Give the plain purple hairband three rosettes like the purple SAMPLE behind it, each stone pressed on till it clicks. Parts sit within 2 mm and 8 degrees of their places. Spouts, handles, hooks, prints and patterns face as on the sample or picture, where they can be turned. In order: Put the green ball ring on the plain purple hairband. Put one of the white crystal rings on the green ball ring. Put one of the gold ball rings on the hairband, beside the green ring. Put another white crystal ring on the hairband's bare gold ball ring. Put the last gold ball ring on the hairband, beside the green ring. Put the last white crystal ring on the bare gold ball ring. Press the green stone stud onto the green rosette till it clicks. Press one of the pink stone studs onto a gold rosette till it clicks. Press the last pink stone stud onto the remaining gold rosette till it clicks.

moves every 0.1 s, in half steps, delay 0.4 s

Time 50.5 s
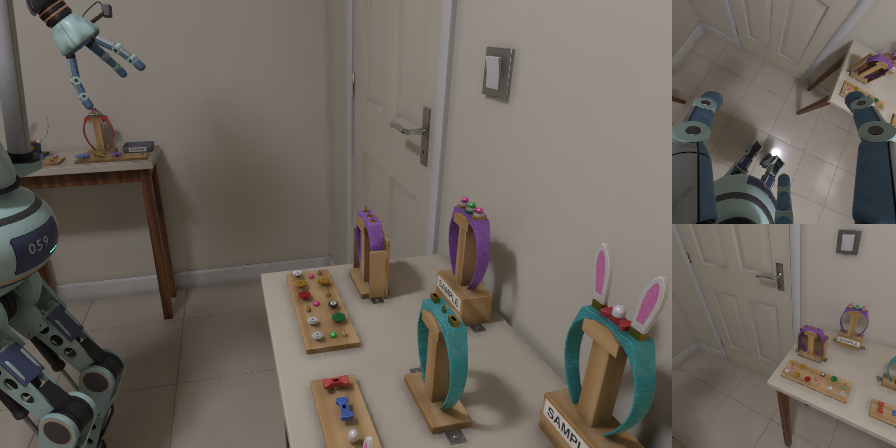C523 R379532529551583521523511403142t500418647i571541647m429541647e275459472

hold
B504500500
B514498500
B527496500
B540495500
B550494501
B557493501
B560492500
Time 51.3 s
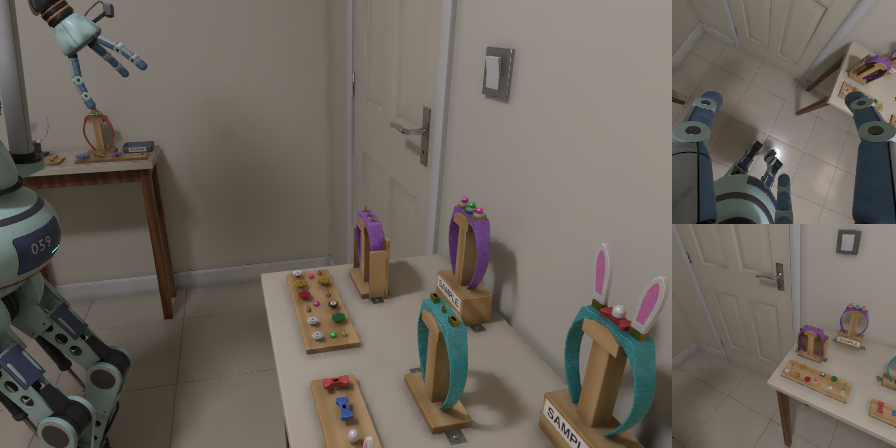C523 R382532529551583521523511403142t500418647i571541647m429541647e277459471

B561492500
B558492501
B552493501
B543494500
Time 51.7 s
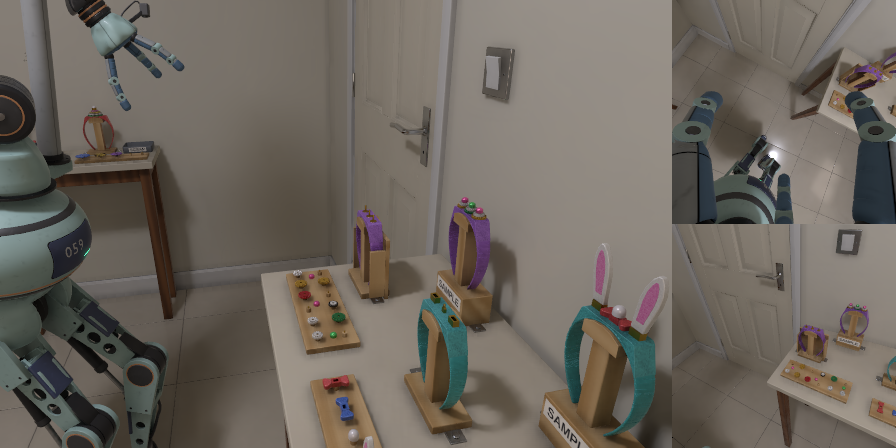C523 R405532524551583521523511403142t500418647i571541647m429541647e298459467

B531496500
B519498500
hold
hold
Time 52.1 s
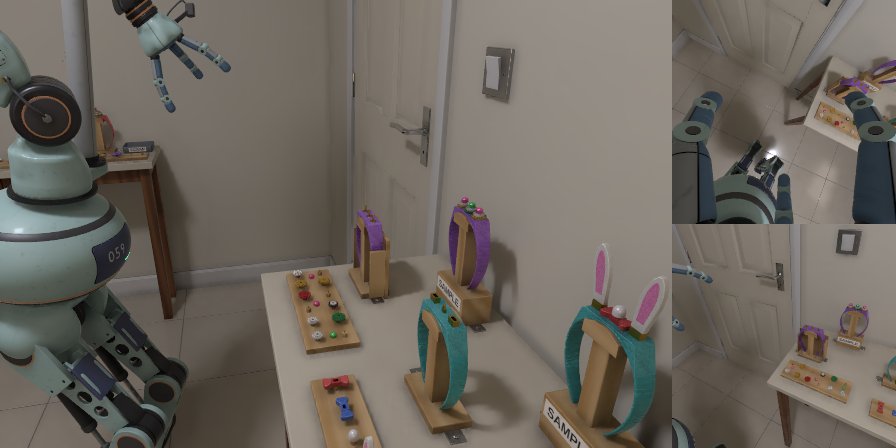C523 R430532518551584522523511403142t500418647i571541647m429541647e323459462

hold
hold
hold
hold
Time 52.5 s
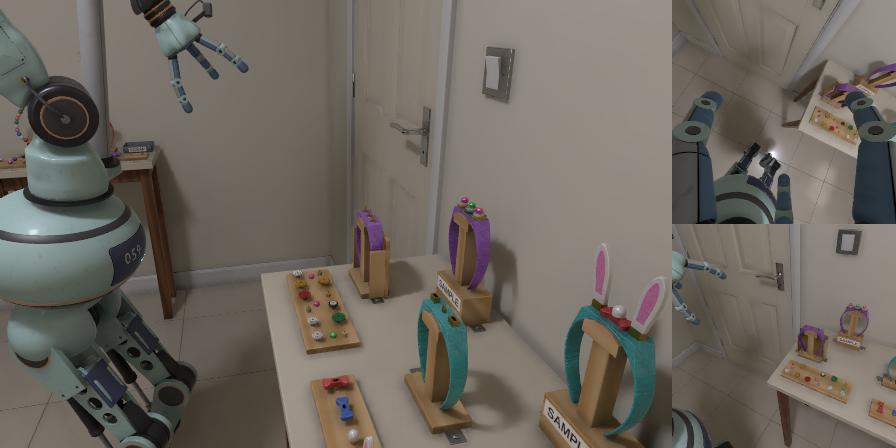C523 R437532517551584522523511403142t500418647i571541647m429541647e332459460

hold
R504500499497498499500t500502500i498499500m502499500
R514498496493494500500t500512500i490494500m510494500
R527498494487490502500i490494500m510494500
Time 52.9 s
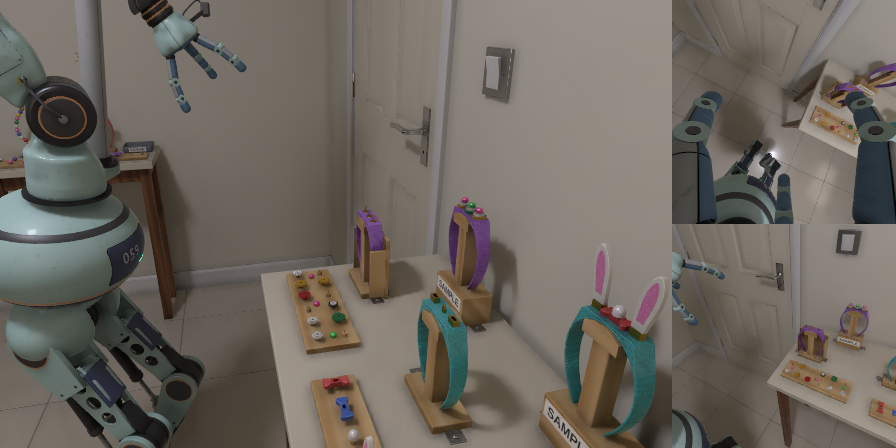C523 R436532517551583522523511403142t500418647i571541647m429541647e332459460

R539500491482486502500t500510499i491495499m509495499
R555502485475478502500t500507499i491495499m509495499
R568504479471472503500t500506500i490495500m510495500
R574510475470470505500t500506500i489494500m511494500
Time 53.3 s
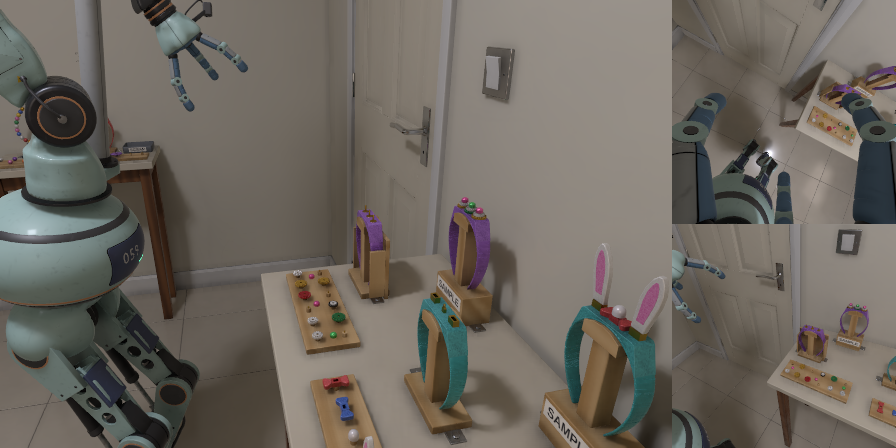C523 R438531517550584520526508404133t500425647i565537647m435537647e333458461

R574514470471470507500t500506500i489494500m511494500
R575518465472470509500t500507500i490494500m510494500
R574522460474470508500t500508500i490494500m510494500
R573528454477468508500t500508500i490494500m510494500
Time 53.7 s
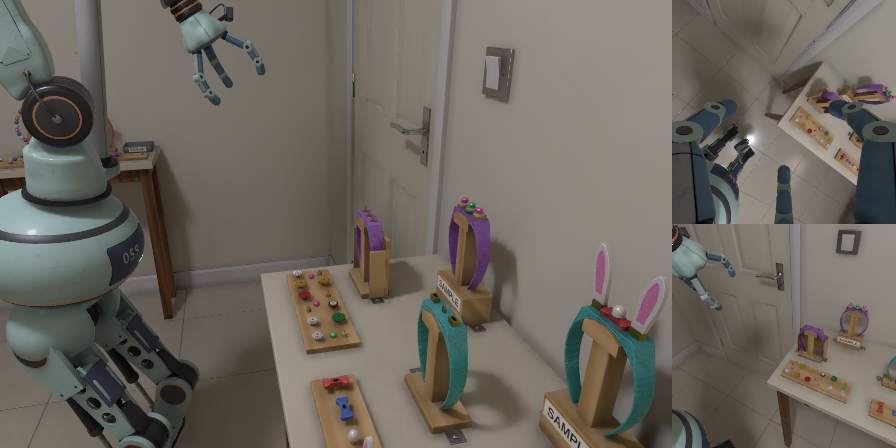C523 R450532513545589512543491410109t500435646i553531647m447531647e343452472

R572532450478468510500t500509500i490494500m510494500
R573538444479466512500t500509500i490494500m510494500
R570542442482468512500t500510500i490494500m510494500
R563548436483468511500t500512500i490494500m510494500
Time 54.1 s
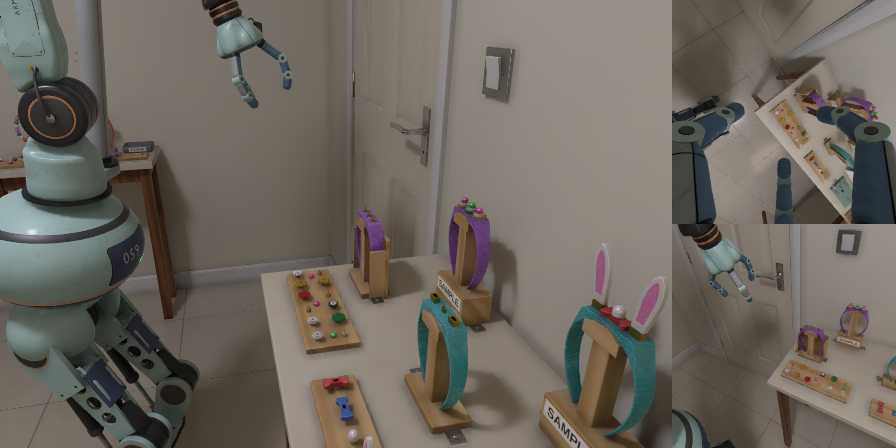C523 R466537505536593504563478426085t500444646i541524647m459524647e362447483

R561552433486468512500t500512500i491494500m509494500
R556554432489468512500t500512500i496497500m504497500
R550556431491470511500t500512500i496498500m504498500
R545558427491470511500t500503500
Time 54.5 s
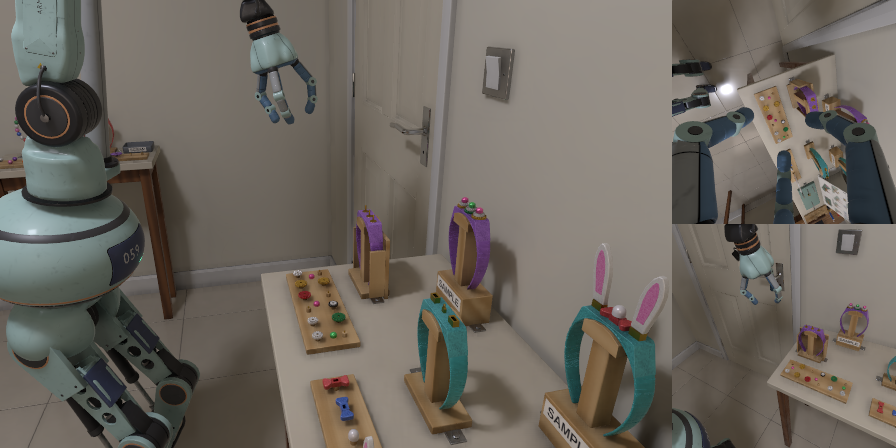C523 R481545492526596498582477447060t500455646i530517647m470517647e383448488

R541560427492472510500t500510496i483491493m517491493
R535562429494472509500t500504500i499500500m501500500
R530566430497472509500t500512497i487492494m513492494
R526570427497474509500t500500502i507504503m493504503
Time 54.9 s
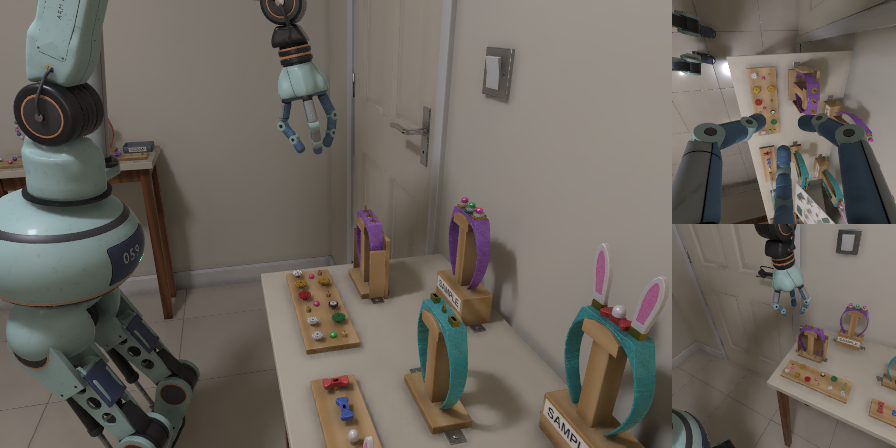C523 R493558477517598497594483470040t500470647i523513647m477513647e404454486

R524572427498474508500
R517574429500476507500
R512574432500476507500
R510578436500478507500
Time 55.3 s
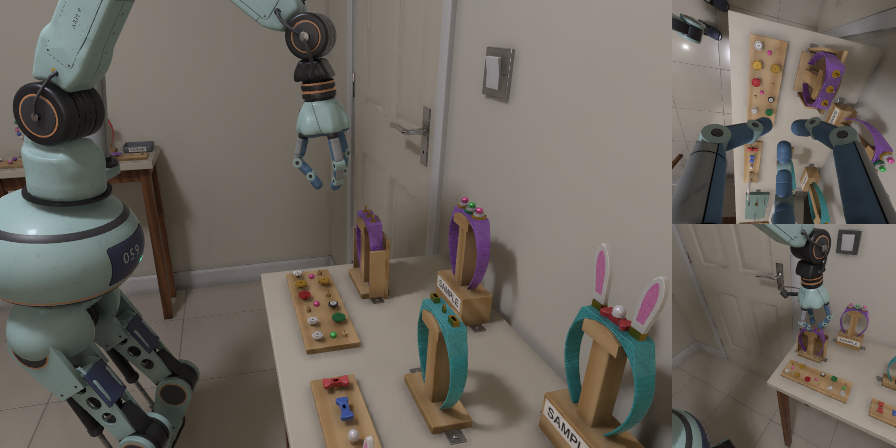C523 R500572462510599497599490491019t500478645i514508643m486508643e420462480

R508580440499480506500
R506574451501482504500
R505568463502486503500
R505556478501492502500
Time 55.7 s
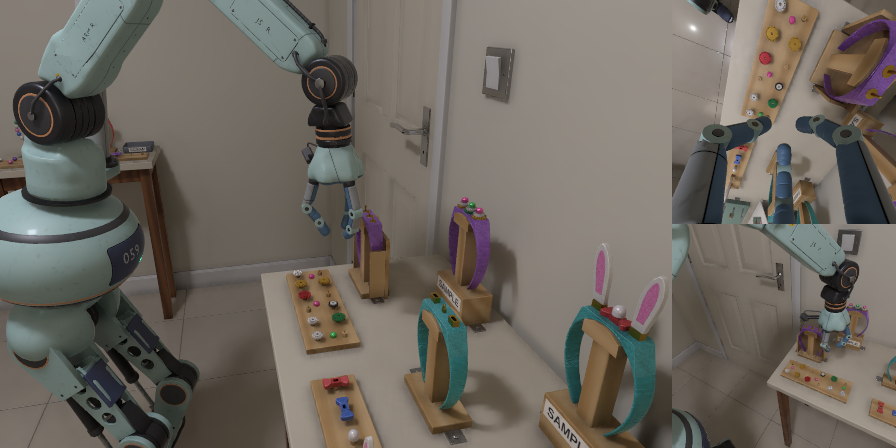C523 R504588446504600499599497510033t500475646i521512646m479512646e432474471

R504544488500494500500
R504530495
R503518498
R502508499
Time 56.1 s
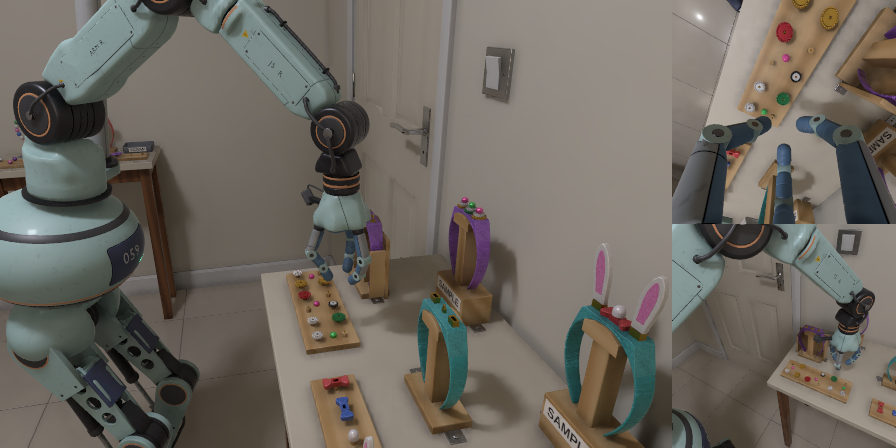C523 R505604437500600500598500521033t500475647i521512647m479512647e441486463

R500502500
hold
hold
hold
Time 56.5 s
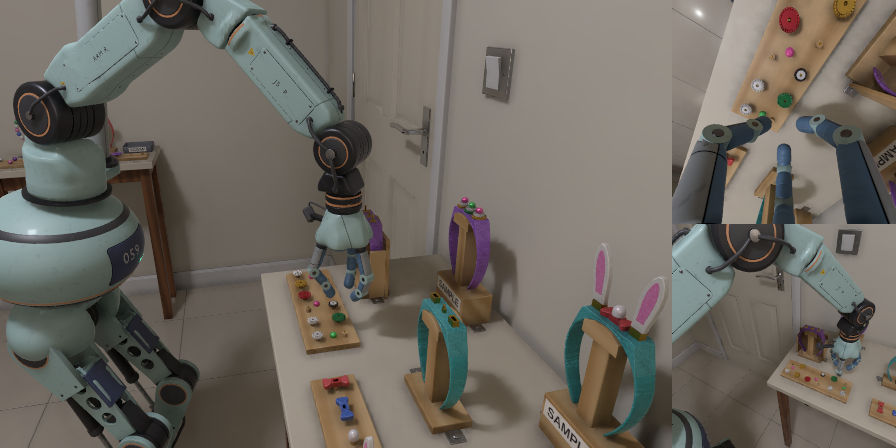C523 R506610435500600500597500523033t500475647i521512647m479512647e444491461

R499504503
R496508505
R492514510
R492520513
R492528513
R492532510498500501500
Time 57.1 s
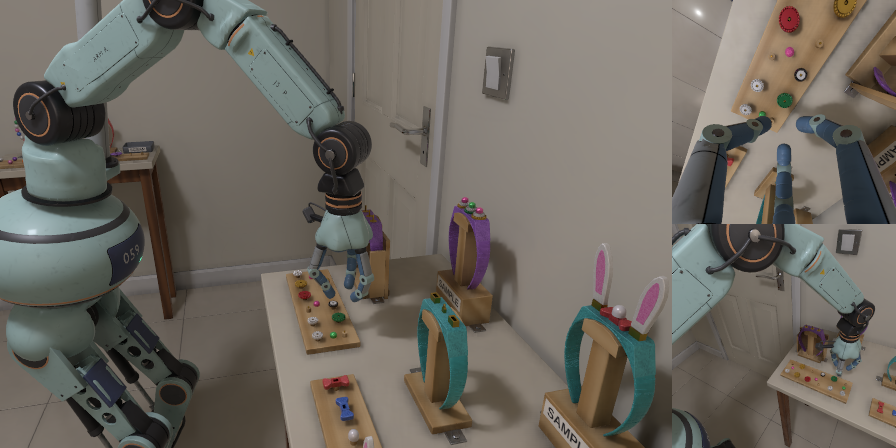C523 R505610436500600500597500523033t500475647i521512647m479512647e444492461

R493534507
R496534505
R497534502
R498530501
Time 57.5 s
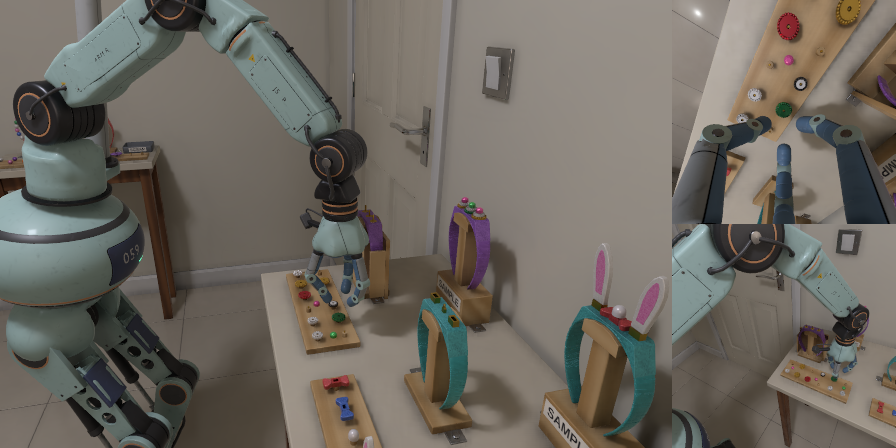C523 R504614438500600500597500523033t500475647i521512647m479512647e445493462

R498520501
R498512501
R500506500
hold
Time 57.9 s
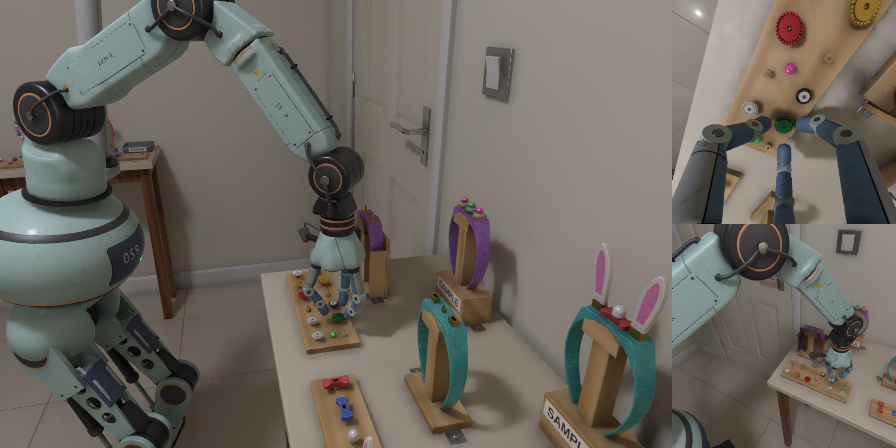C523 R503622439500600500597501523033t500475647i521512647m479512647e447496461

hold
R500500500
Rt500505500i496497500m504497500
hold
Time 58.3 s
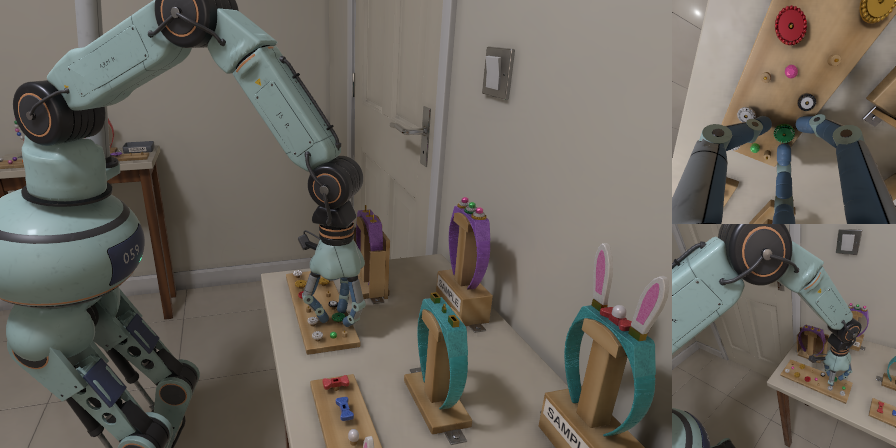C523 R502625439500600500597501523033t500475647i521512647m479512647e448498461

Rt500505500i496497500m504497500
Rt500501500i498499500m502499500
Rt500504499i494497498m506497498
Rt500505498i493496497m507496497
Rt500506498i492496497m508496497
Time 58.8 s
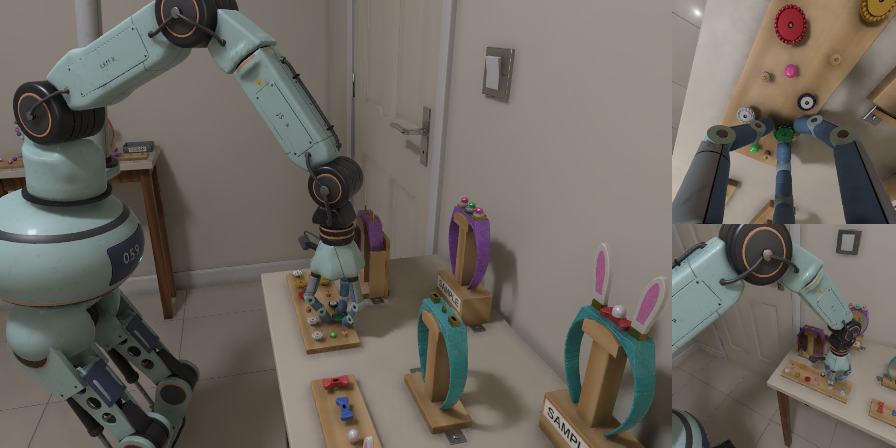C523 R502625439500600500597500523026t500479647i518510647m482510647e448498461

hold
R500498500
R500490500i494496497
R501476502
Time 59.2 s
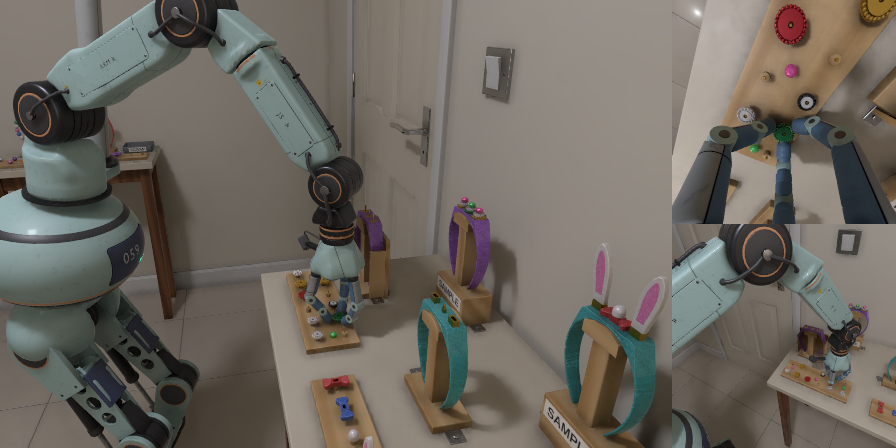C523 R502625439500600500597500523022t500481646i517509646m483509647e448498461

R502454506
R504434514
R510418527
R515412538
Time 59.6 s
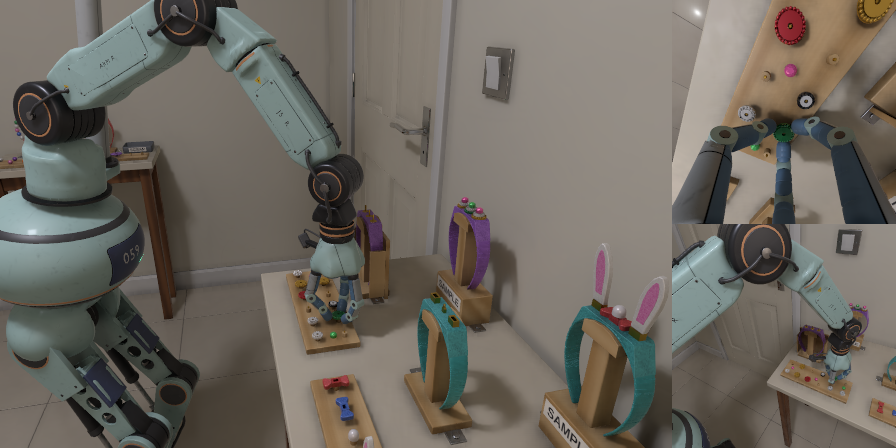C523 R503623439500600500597500523022t500481646i516509647m483509647e448498461

R519414550
R523416559
R527426566
R529430572
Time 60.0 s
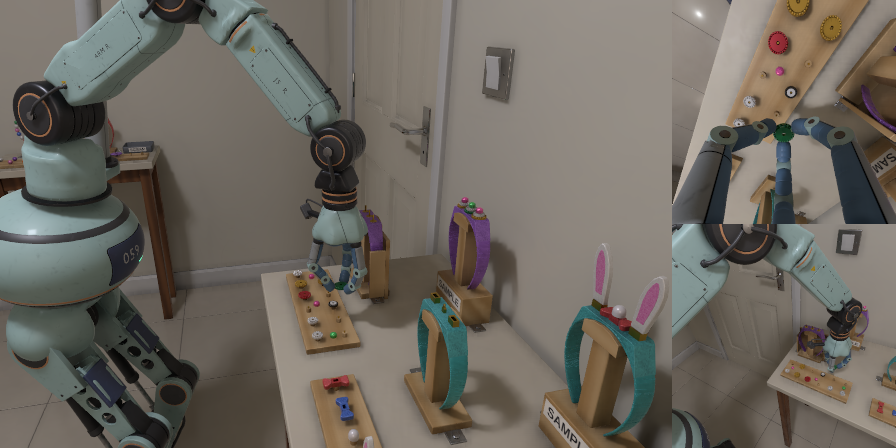C523 R504608443500600499597500523022t500481646i516509646m484509647e443489465

R529438577
R531444580
R530456574502500499500
R526466564
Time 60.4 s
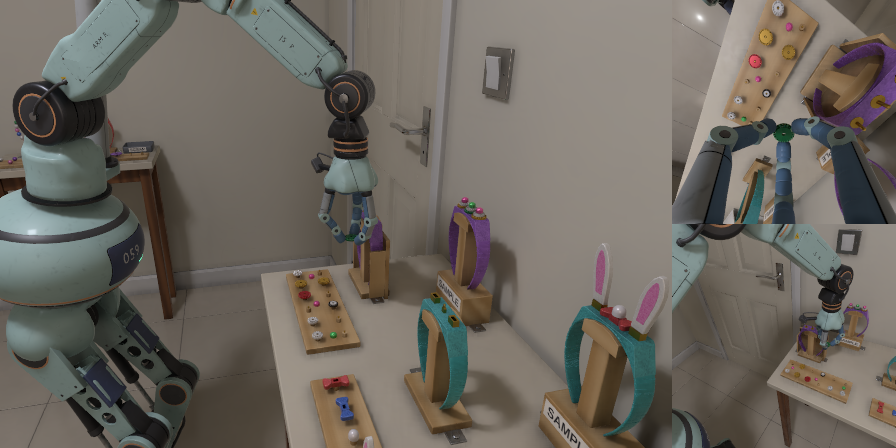C523 R509591457500600499597500523022t500481646i516509646m484509647e439481473

R519480547
R513494530
R507504514
R502508503
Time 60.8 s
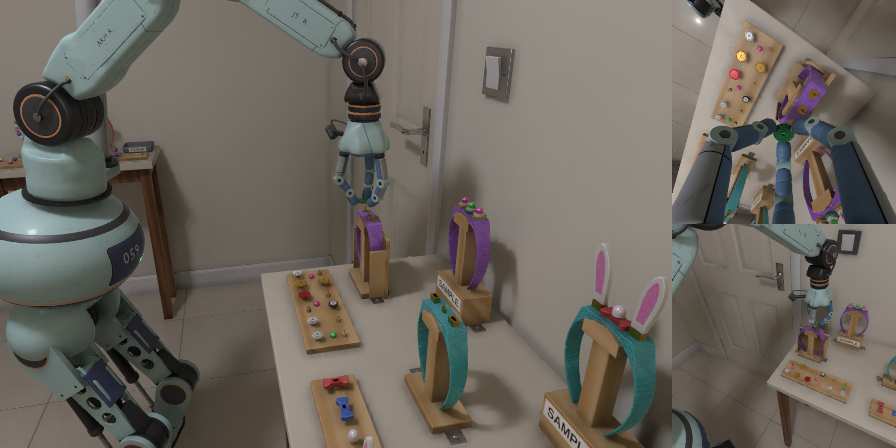C523 R516579473500600499597500523022t500481646i516509646m484509647e438478480

R499508498
R499508498
hold
R500502500
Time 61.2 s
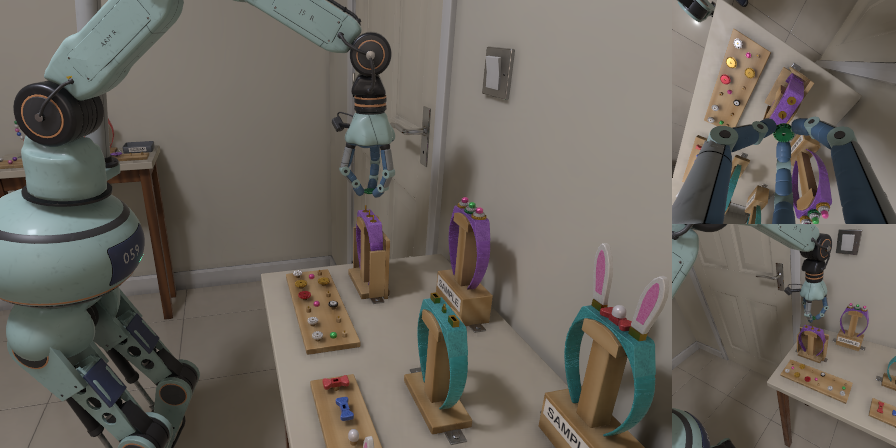C523 R518578479500600499597500523022t500481646i516509646m484509647e439479483

hold
hold
hold
R500502500
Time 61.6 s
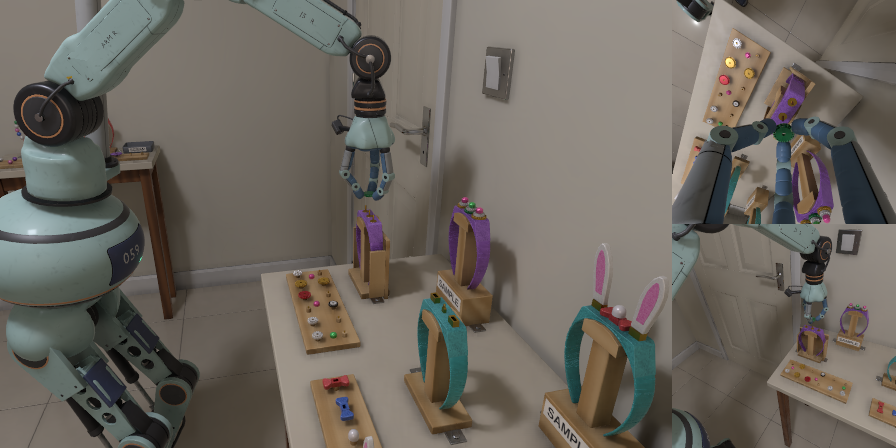C523 R518580478500600499597500523022t500481646i516509646m484509647e440480483

R499508498
R501512497
R502512499
R502510499
R499512498
R499512498
R502512499
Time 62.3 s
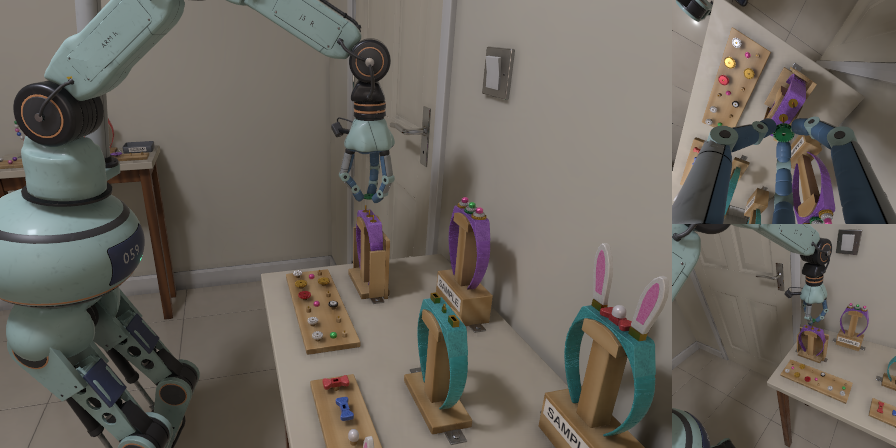C523 R518581478500600499597500523022t500481646i516509646m484509647e440480483

R502512499
R500510500
R498510501
R500510500i495495497
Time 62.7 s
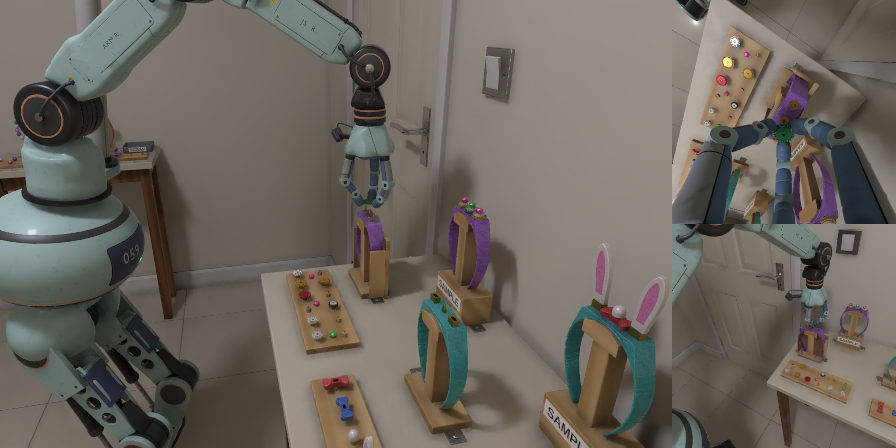C523 R518584478500600500597500523022t500481646i516509646m484509647e441481483

R500510500
R500508500
R500508500
R500508500
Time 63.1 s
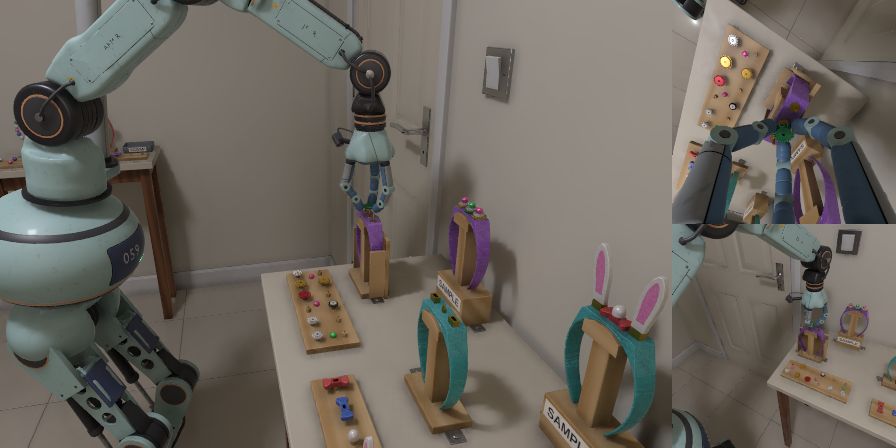C523 R518586478500600500597500523022t500481646i516509646m484509647e442482483

R500508500
R500506500
R500506500i493497498
R500508500
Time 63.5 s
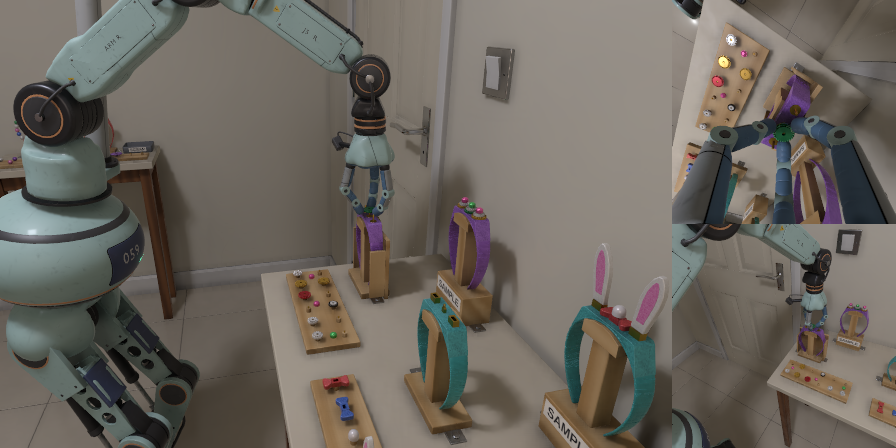C523 R518588478500600500597500523022t500481646i517508646m484509647e442483483

R500500500
hold
hold
hold
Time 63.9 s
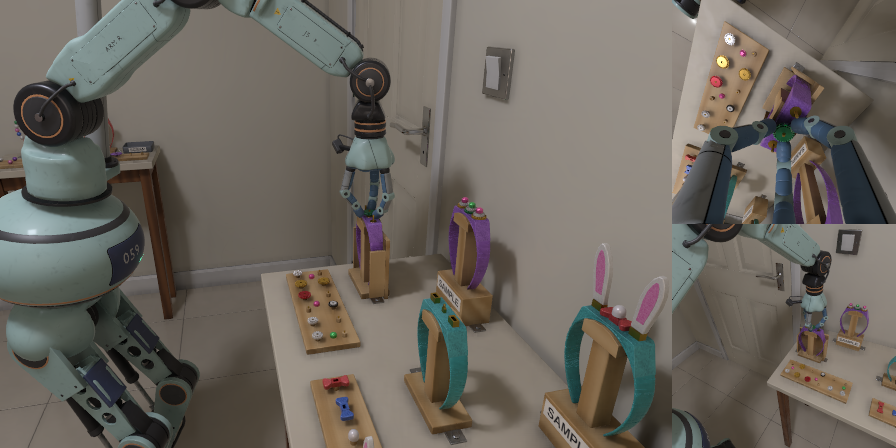C523 R518589478500600500597500523022t500481646i517508646m484509646e443483483

hold
hold
Ri495497497m505497497
Rt500502499i498499499m502499499
R498500501t500499500i501500500m499500500
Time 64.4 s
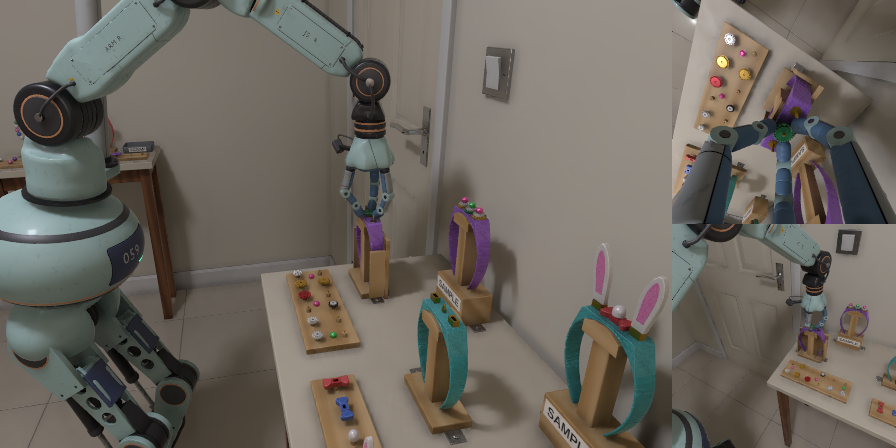C523 R518589478500600500597500523022t500481647i517509647m484509647e443483483

Rt500497500i503502500m498502500
R500500500t500495500i504502500m496502500
Rm497502500
Rt500498500i503502500
hold
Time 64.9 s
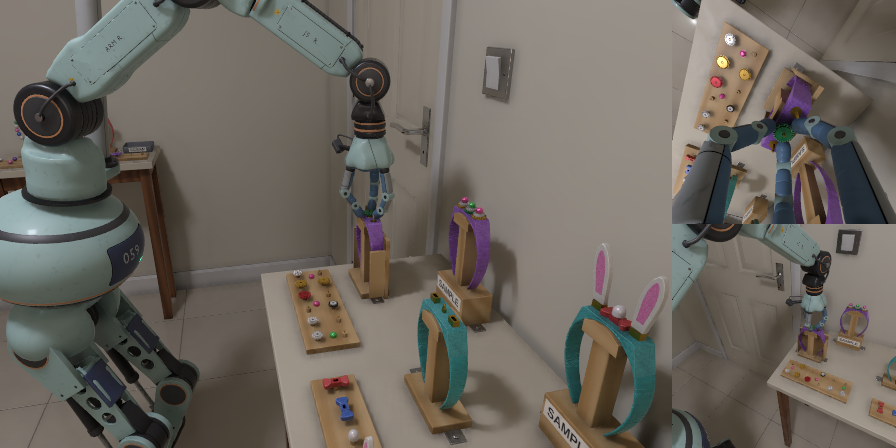C523 R518589478500600500597500523024t500480647i517509647m483509647e443483483

Rm499501500
R498490501
R496480501
R475474502
R453478505
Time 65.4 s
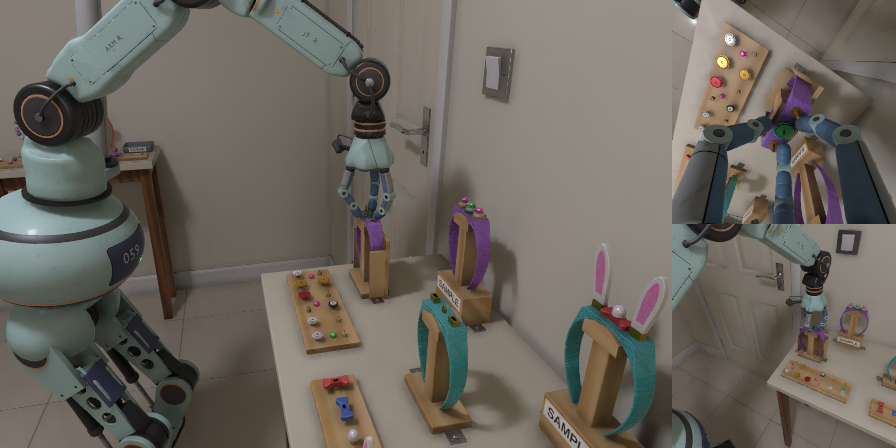C523 R518589478500600500597500523032t500476647i521512647m479511647e443483483

R432510506
R421548507i499500500
R421570507
R425578506
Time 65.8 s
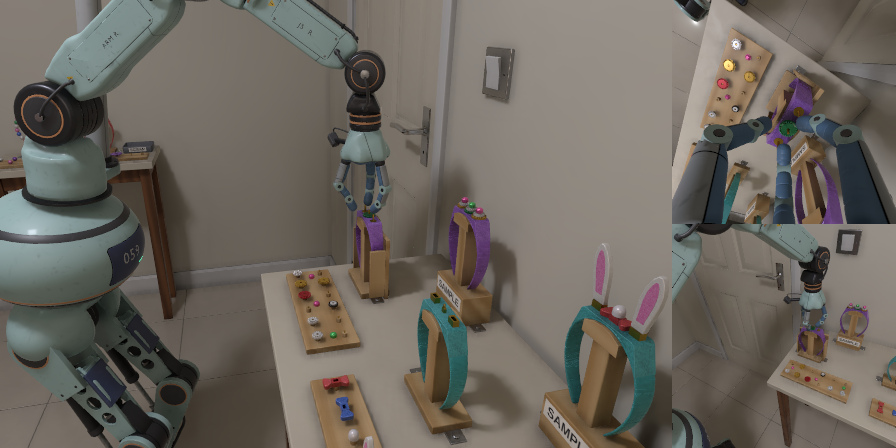C523 R514585478500600500597500523033t500476647i522512647m479512647e440480483

R432580506
R434582505
R441576505
R452566503
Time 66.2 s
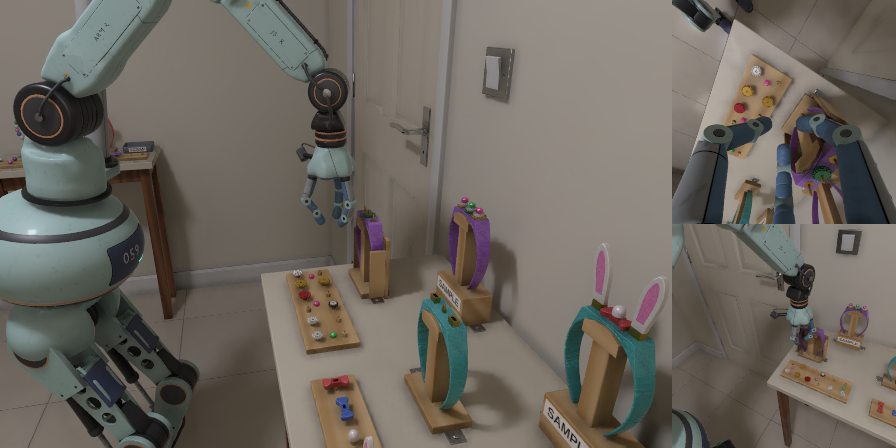C523 R498596480501600500597499523033t500476647i521512647m479512647e434474484

R466548503
R479532502
R491514501
hold
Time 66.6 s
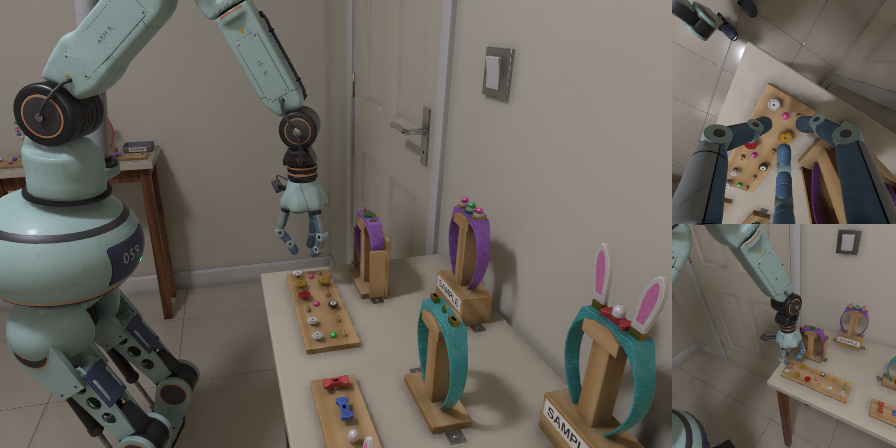C523 R484613481500600500597500523033t500476647i521512647m479512647e437476484

hold
hold
hold
R500506500t500502499i498499499m502499499
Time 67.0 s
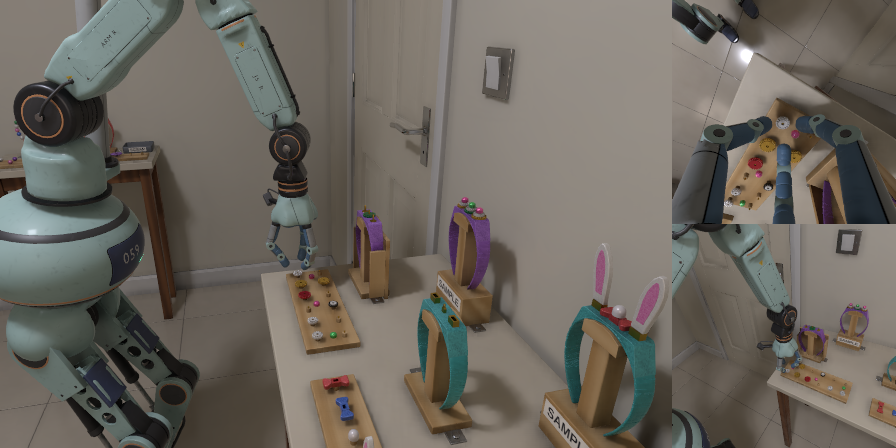C523 R480619481500600500597500523033t500476647i521512647m479512647e439479484

R501512497t500505498i493496497m507496497
R501520497t500502499i498499499m502499499
R499526498t500503499i495497498m505497498
R499524498t500503499i496498499m504498499
R500516500
R500508500t500497502i504502502m496502502
Rt500499501i500500501m500500501
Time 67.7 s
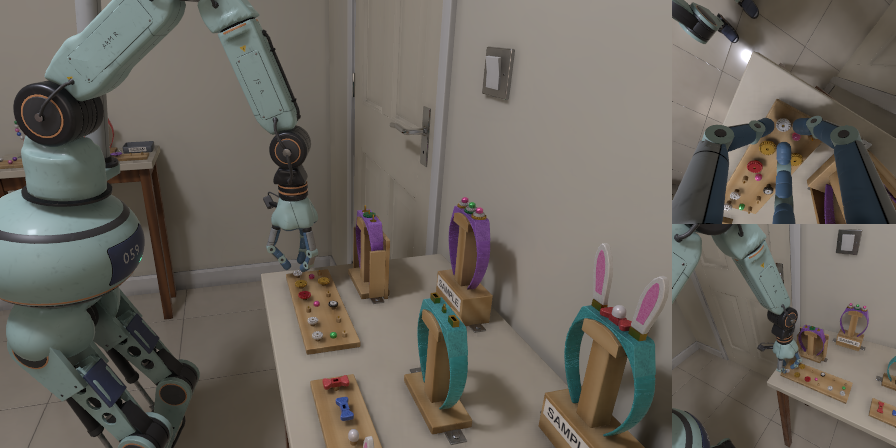C523 R480621481500600500597500523024t500479645i517510645m483510645e441481483

Rt500498502i504502502m496502502
hold
Rt500504501i498499501m502499501
Rt500505500
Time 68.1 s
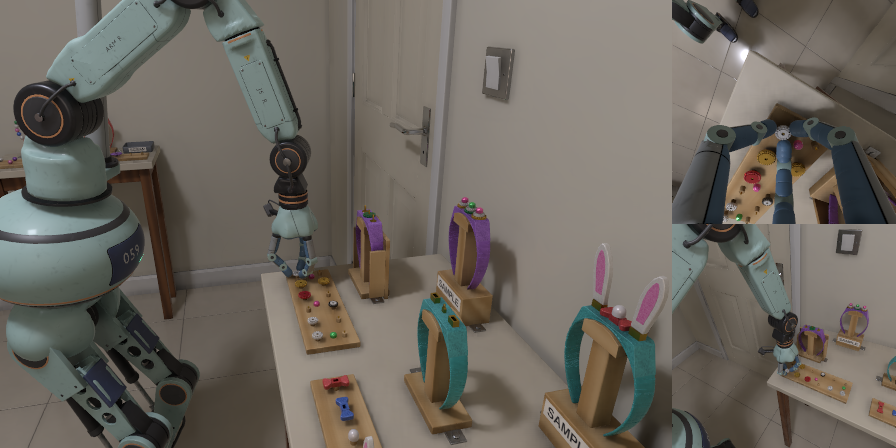C523 R480625481500600500597500523019t500481645i514508644m485509644e443484483

Rt500506500i496498500m504498500
Rt500502500i498499500m502499500
Rt500504498i496497498m504497498
Rt500505497i493496496m507496496
hold
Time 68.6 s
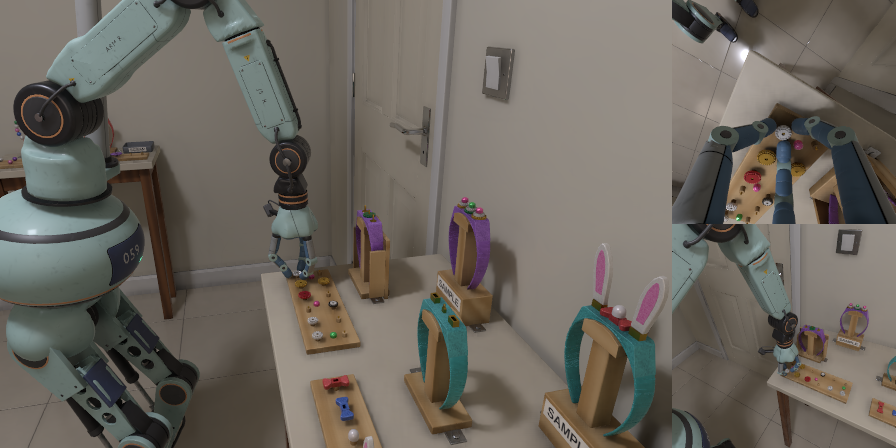C523 R480625481500600500597500523020t500482647i516509647m484509647e443484483

Rt500505498i493496497m507496497
R499498498
R500490500
R502480499m507497497
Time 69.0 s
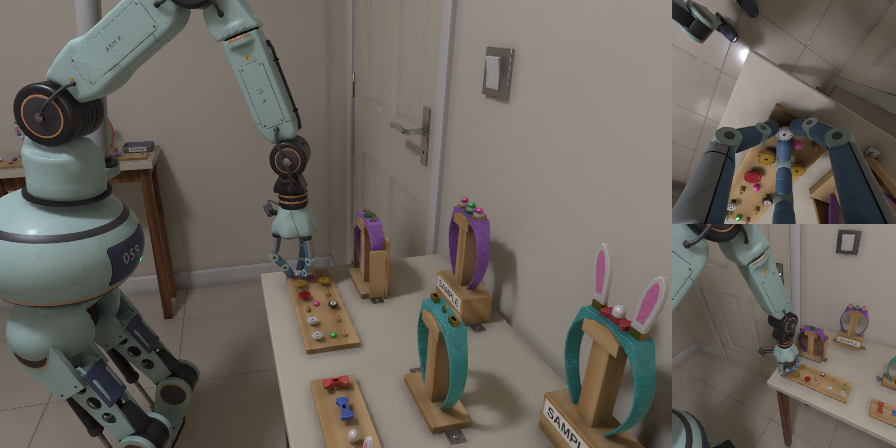C523 R480625481500600500597500523016t500485646i514508646m486508646e443484483

R507462500
R516444499
R531430499
R544424497
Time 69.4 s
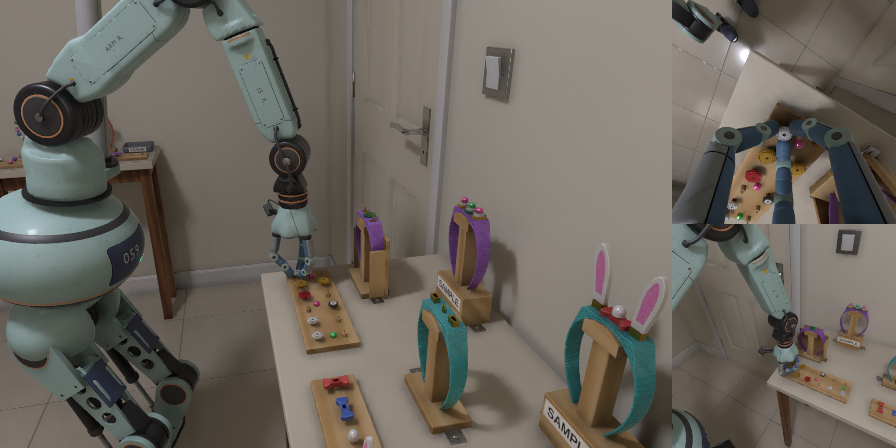C523 R480624481500600500597500523015t500485646i513508646m486508646e442483483

R555422497
R559426495
R563430494
R569432495
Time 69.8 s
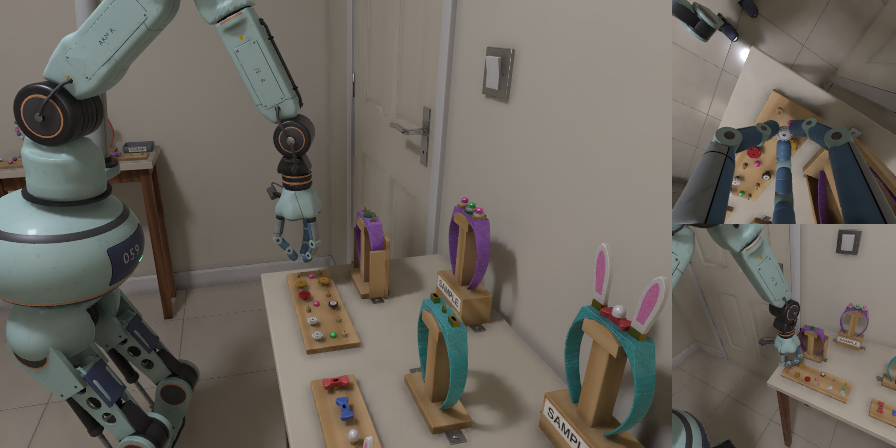C523 R484613481500600500597500523015t500485646i513508646m486508646e437477483

R573434495
R570440494
R563454494
R555464497500500500500
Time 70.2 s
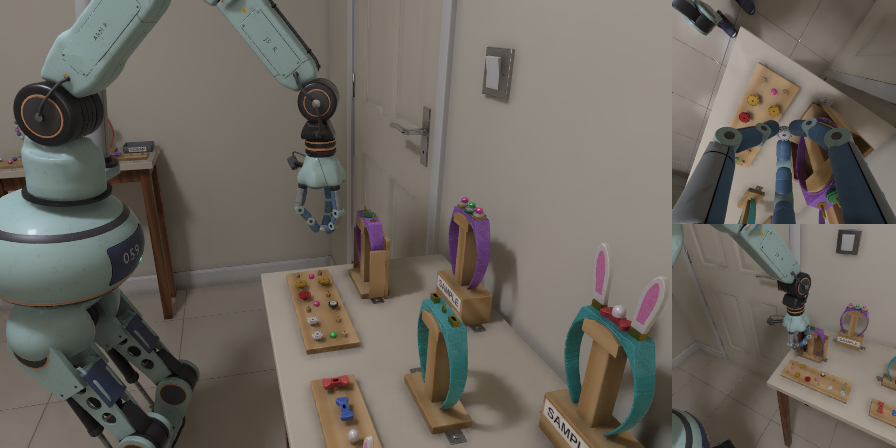C523 R496596480500600500597500523015t500485646i513508646m486508646e434473484

R539480498
R525492498
R512504499
R504508499
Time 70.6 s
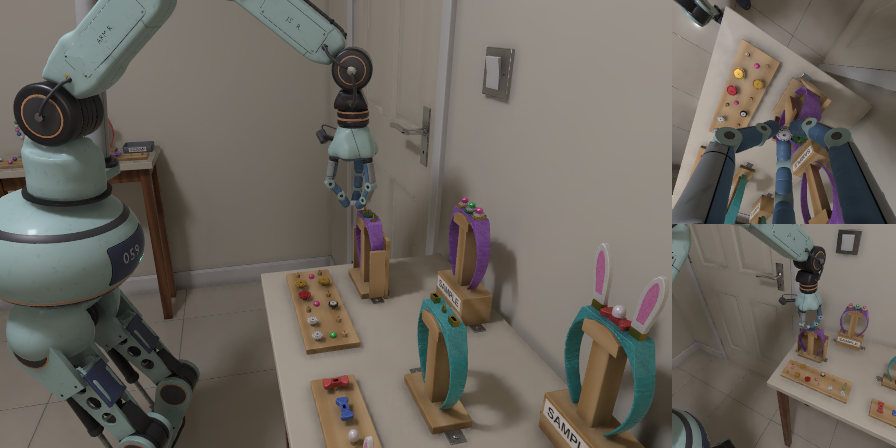C523 R512583478500600500597500523015t500485646i513508646m486508646e437477483

R500510500
R500508500
R500504500
R500502500
